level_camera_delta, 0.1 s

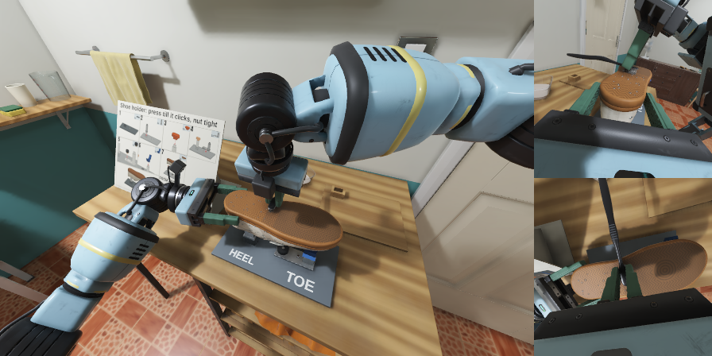R 15 287 278, 7 97 24, 92 3 -38, 12. L -66 325 295, 99 2 -14, -14 1 -99, 76. Base. Camera 466, 0 64 77, 100 0 0

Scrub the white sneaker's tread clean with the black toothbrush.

R508502516501500500488 L500500500500500500490 B500500500
